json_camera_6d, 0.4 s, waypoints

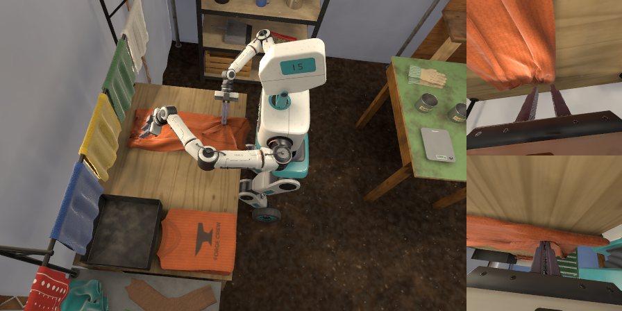R -51 -188 1745, -10 98 16, 99 10 1, 4. L -461 -118 1599, -65 30 70, -8 89 -45, 32. Base. Camera 2304, 6 -45 -89
{"right": {"position": [-0.051, -0.188, 1.745], "rotation": [0.007, -0.157, 0.988, 0.995, 0.101, 0.009], "gripper": 0.004}, "left": {"position": [-0.461, -0.118, 1.599], "rotation": [0.755, 0.353, 0.553, -0.082, 0.887, -0.454], "gripper": 0.032}, "base": [0.000, 0.000, 0.000]}

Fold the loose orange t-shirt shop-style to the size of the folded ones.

{"right": {"position": [-0.052, -0.184, 1.745], "rotation": [0.012, -0.185, 0.983, 0.995, 0.100, 0.007], "gripper": 0.020}, "left": {"position": [-0.461, -0.119, 1.599], "rotation": [0.755, 0.353, 0.553, -0.083, 0.887, -0.454], "gripper": 0.032}, "base": [0.000, 0.000, 0.000]}
